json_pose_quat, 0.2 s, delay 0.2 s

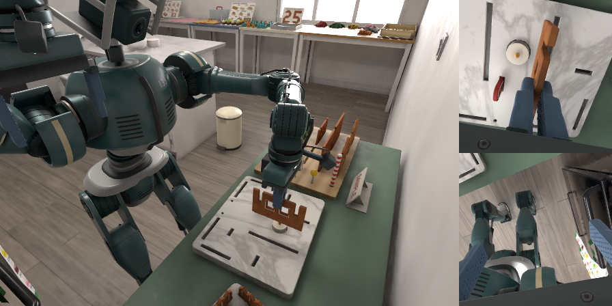R 270 -240 393, 0 0 -100, 0 -100 0, 110. L 502 58 142, 0 0 -100, 14 -99 0, 6. Base. Camera 700 -355 573, -54 64 -55, 77 64 -1
{"right": {"position": [0.270, -0.240, 0.393], "rotation": [0.000, -1.000, 0.000, 0.000], "gripper": 0.110}, "left": {"position": [0.502, 0.058, 0.142], "rotation": [0.001, -0.998, -0.069, 0.002], "gripper": 0.006}, "base": [0.000, 0.000, 0.000]}

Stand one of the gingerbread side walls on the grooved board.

{"right": {"position": [0.270, -0.239, 0.393]}, "left": {"position": [0.507, 0.037, 0.094], "rotation": [0.000, -0.996, -0.087, -0.002], "gripper": 0.000}}
